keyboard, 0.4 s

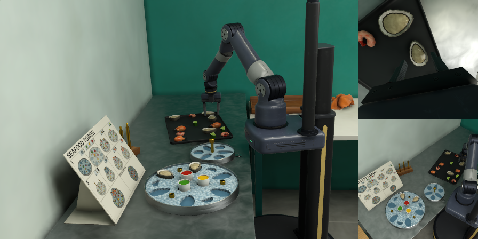R 143 709 2204, 0 100 0, 100 0 -7, 65. Base. Camera 761, -2 32 95, 100 7 0

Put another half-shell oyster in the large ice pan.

> a1 s2
